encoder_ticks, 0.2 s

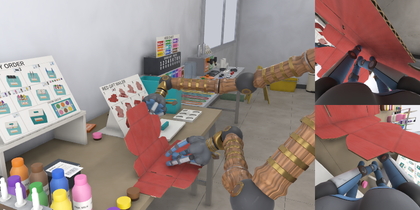R joints 24 59 -52 44 97 -80 -29, 884 -104 880, 4 82 -57, 82 30 49, 0, tips 0 27 161, 31 5 189, -1 36 190, -32 4 190. L joints 40 40 -107 110 -17 -82 78, 683 -2 777, 83 1 -55, -55 -1 -83, 0, tips 0 -29 159, 31 -7 190, -1 -36 190, -30 -7 189. Torso joints 301. Base. Camera 265 1083 1377, 40 -87 -29, -91 -42 0
2321,2722,1460,2553,3149,1136,1712,0,0,27,161,31,5,189,-1,36,190,-32,4,190,2506,2500,833,3305,1853,1118,2934,0,0,-29,159,31,-7,190,-1,-36,190,-30,-7,189,301,0,0,2048

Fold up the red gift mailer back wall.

2298,2748,1442,2521,3134,1108,1713,0,0,28,160,31,4,189,-1,34,189,-32,4,190,2501,2495,841,3287,1864,1125,2936,0,0,-30,158,31,2,190,-1,-35,190,-36,11,190,300,0,0,2048
